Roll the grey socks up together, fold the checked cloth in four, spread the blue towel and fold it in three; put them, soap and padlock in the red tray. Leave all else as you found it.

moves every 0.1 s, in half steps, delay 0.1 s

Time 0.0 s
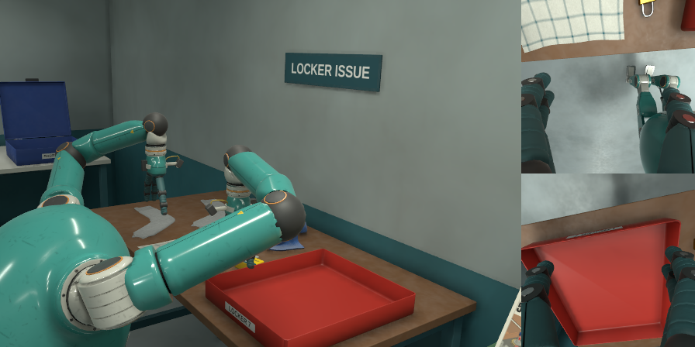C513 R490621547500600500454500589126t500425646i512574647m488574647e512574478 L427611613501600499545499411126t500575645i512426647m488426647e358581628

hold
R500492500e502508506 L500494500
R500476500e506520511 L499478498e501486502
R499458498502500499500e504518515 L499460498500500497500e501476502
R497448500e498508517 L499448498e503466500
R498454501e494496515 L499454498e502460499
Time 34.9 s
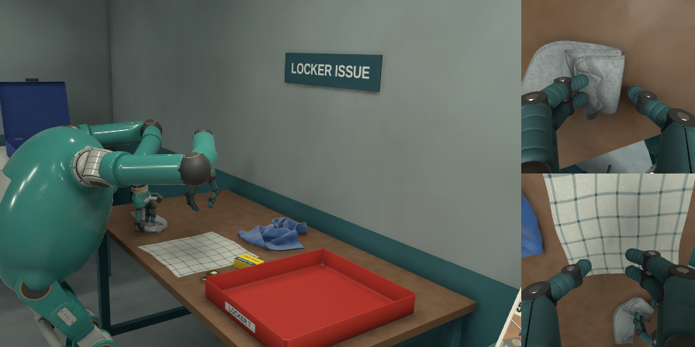C513 R453629672499600500418499443040t500471645i512528646m488528647e456581599 L396661707506596527479528406045t500532646i512470647m488469647e390580761

L501510502506500498500t500495500i500505500m500505500
L500508507509500498500t500496501i500506500m500505500
L500506510509500498500t500497501i500506500m500505500
L500506510510500497500t500497501i500506500m500505500
L500506507513500497500t500497501i500506500m500505500
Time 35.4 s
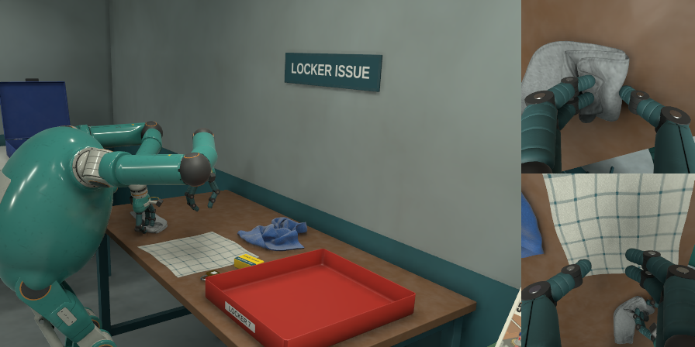C513 R453629672499600500418499443040t500471645i512528646m488528647e456581599 L396663708507595532479533408027t500521645i512478647m488476647e391581759

L500506507513500497500t500497501i500506500m500505500
L500504507513498497500t500497501i500506500m500505500
L500504507516498498500t500497501i500506500m500505500
L502504506518500497500t500497501i500506500m500505500
L501504504521500494500t500497501i500507500m500506500
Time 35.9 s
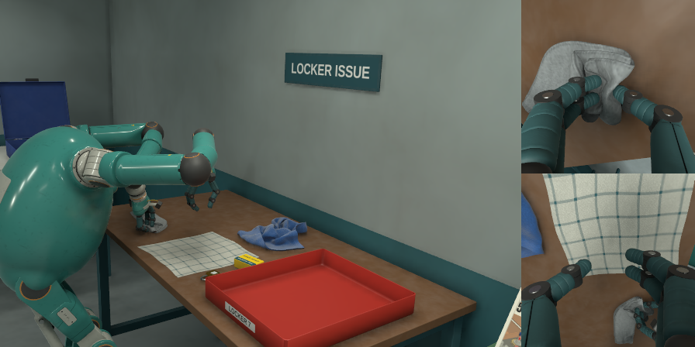C513 R453629672499600500418499443040t500471645i512528646m488528647e456581599 L396664709510589544480545413013t500513645i512485647m488483647e393581753

L501504504524500495500t500496501i500507499m500506500e513494445
Re500494500 L499504506529500495500t500496501i500508499m500506500e512484430
L501506504529500495500t500501500i500509498m500507499e510482424
L500504503519500495500i500504499m500508499
Lm500509499
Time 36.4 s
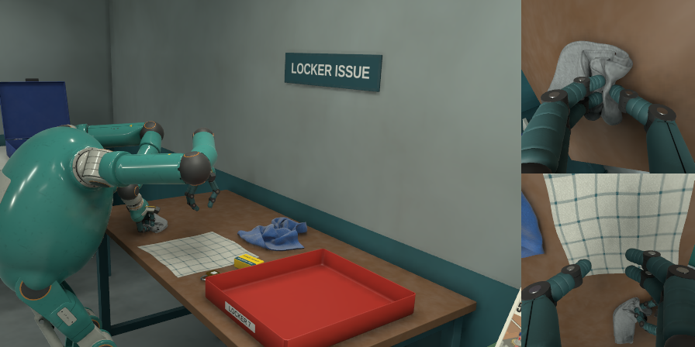C513 R453629672499600500418499443040t500471645i512528646m488528647e456580599 L397664711514576563483565426005t500510645i512489648m488487648e396578737

hold
Li500503498m500509498
Lt500496498i500508496m500509496
Lt500484492i500518492m500518491
Lt500473484i500526487m500526485
Lt500470482i500527486m500528484
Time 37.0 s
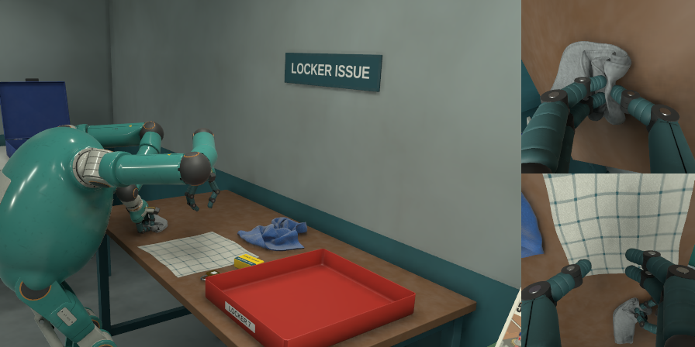C513 R453629672499600500418499443040t500471645i512528646m488528647e456580599 L397664711514575564483566426003t500511644i512491647m488492648e396578734

Lt500471482
hold
L500500500494498502500e498488507
L502488509464492505500e484464578
L503476518433484508500e460460662
L504472525419480509500e429480700
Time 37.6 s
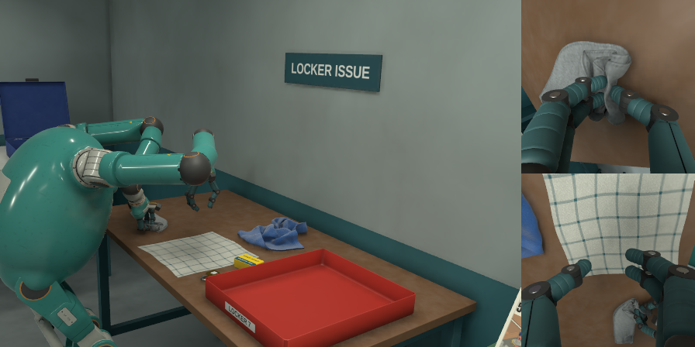C513 R453629672499600500418499443040t500471645i512528646m488528647e456580599 L397662712510586550485551415001t500510644i512491647m488492648e395574741

L502474526417478510500
L502476526418478508500
L505480529413478501500
L504484532412478497500
L501488534411476495500
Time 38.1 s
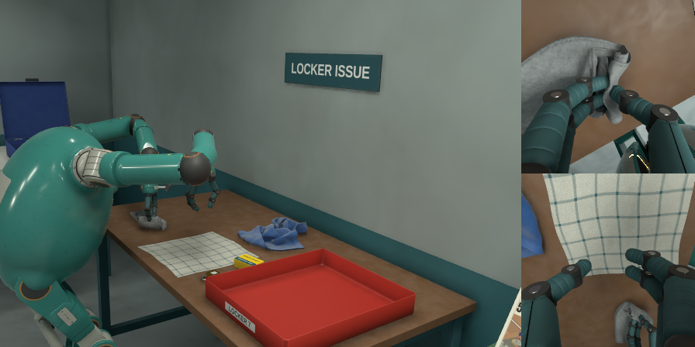C513 R453629672499600500418499443040t500471645i512528646m488528647e456580598 L398656717503597475503475403000t500510644i512492647m488493648e366578791

L502490536410474494500
L502496536417476488500
L501500534428478485500
L493508540445474487500
L480520556467468490500
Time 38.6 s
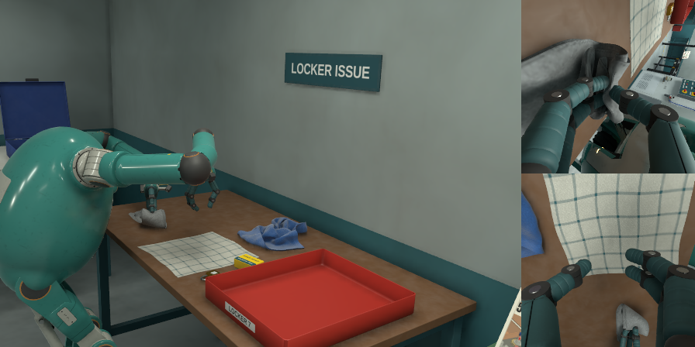C513 R453629672499600500418499443040t500471645i512528646m488528647e456580598 L398654726524554419515416448000t500510644i512493646m488493647e325600809

L469528564489472496500e412498500
L464532568508486504500
L475524552513498507500t500475486i500521489m500523487
L489512526t500489494i500508495m500509494
L498504507t500505500i500492499m500493498
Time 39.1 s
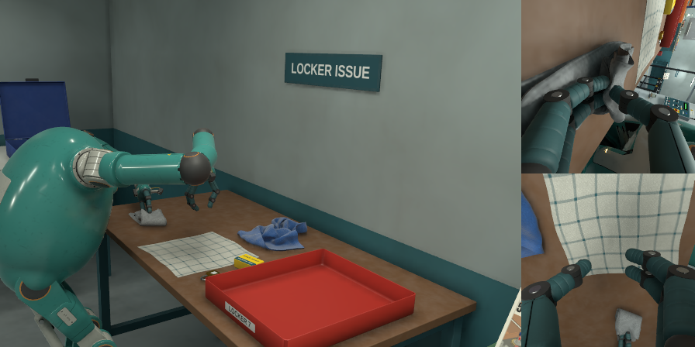C513 R453629672499600500418499443040t500471645i512528646m488528647e456580599 L391660741537552423522415453000t500510644i512493646m488493647e305600809

Lt500512502i500487500m500487499
Lt500513503i500487501m500486500
Lt500509502i500491501m500490501
Lt500503500i500493501m500493501
Lt500500499i500494501m500494501
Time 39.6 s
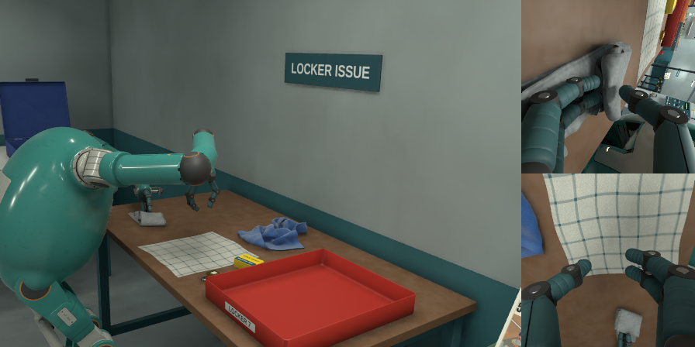C513 R453629672499600500418499443040t500471645i512528646m488528647e456580599 L391660742536552423522415453023t500522646i512482646m488482646e305600809

L495498506505500504500i500494501m500494501
L491490517513500507500t500499500i500494501m500494501
L488474524527500512500t500508500i500485500m500485500
L488456524543502520500t500511501i500485500m500484500
L495446509552500525500t500509500i500493500m500493500
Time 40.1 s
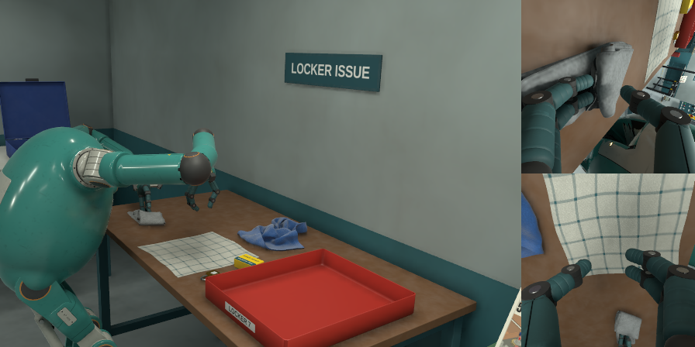C513 R453629672499600500418499443040t500471645i512528646m488528647e456580599 L389656745532565431528424441037t500525645i512472647m488471647e305593809

L507446487556500527500i500499500m500500499
L517450469558498526500i500502500m500503500
L526458458557498525500i500502500
L532472440557498525500e685458459
L538486428555498526500e706450423
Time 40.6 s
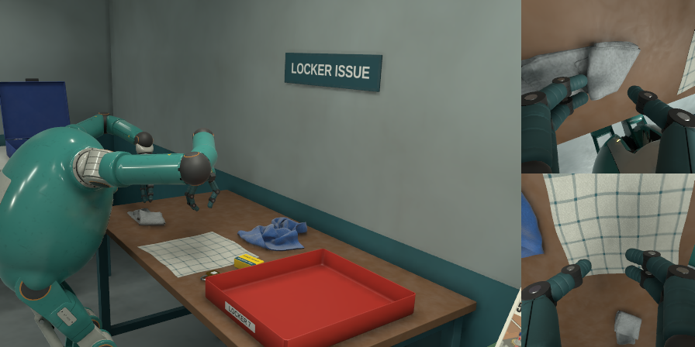C513 R453629672499600500418499443040t500471645i512528646m488528647e456580599 L392644739512596474541471413047t500532645i512468647m488468647e328579808

L531492438546500520500e664462417
L514498466524500509500e584484448
L501500492
hold
L500500500498500501500
